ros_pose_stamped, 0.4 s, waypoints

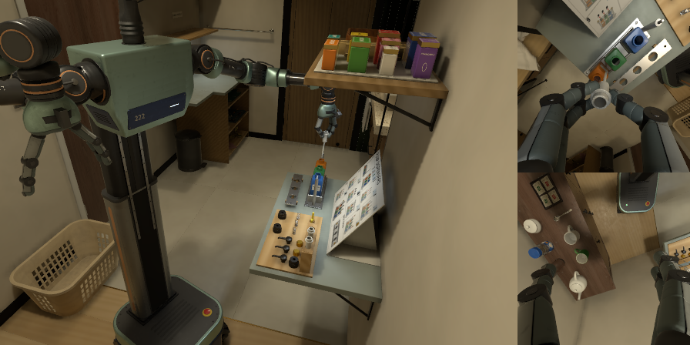R 331 -394 551, 0 0 -100, 0 100 0, 126, tips 0 -75 146, 12 74 147, -12 74 147. L 420 656 286, 3 5 -100, -46 -88 -6, 10, tips 0 14 145, 12 -13 147, -12 -13 147. Base. Camera 940 -649 882, -48 72 -51, 82 57 3
right_pose: {position: {x: 0.3309, y: -0.3943, z: 0.5509}, orientation: {x: 0.000, y: -1.000, z: 0.000, w: 0.001}}
right_gripper: {position: 0.1261}
right_thumb: {thumb_x: 0.0000, thumb_y: -0.0749, thumb_z: 0.1456}
right_index: {index_x: 0.0115, index_y: 0.0736, index_z: 0.1467}
right_middle: {middle_x: -0.0115, middle_y: 0.0736, middle_z: 0.1467}
left_pose: {position: {x: 0.4203, y: 0.6561, z: 0.2859}, orientation: {x: -0.970, y: 0.240, z: -0.006, w: 0.028}}
left_gripper: {position: 0.0097}
left_thumb: {thumb_x: 0.0000, thumb_y: 0.0135, thumb_z: 0.1451}
left_index: {index_x: 0.0115, index_y: -0.0135, index_z: 0.1465}
left_middle: {middle_x: -0.0115, middle_y: -0.0131, middle_z: 0.1466}
base: {forward: 0.0000, left: 0.0000, turn_left: 0.000}

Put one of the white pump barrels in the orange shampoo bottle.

right_pose: {position: {x: 0.3311, y: -0.3939, z: 0.5509}, orientation: {x: 0.000, y: -1.000, z: 0.000, w: 0.001}}
left_pose: {position: {x: 0.4051, y: 0.6927, z: 0.2670}, orientation: {x: -0.975, y: 0.219, z: -0.007, w: 0.030}}
left_gripper: {position: 0.0000}
left_thumb: {thumb_x: 0.0000, thumb_y: 0.0047, thumb_z: 0.1414}
left_index: {index_x: 0.0115, index_y: -0.0066, index_z: 0.1436}
left_middle: {middle_x: -0.0115, middle_y: -0.0064, middle_z: 0.1437}
base: {forward: 0.0001, left: 0.0000, turn_left: 0.000}
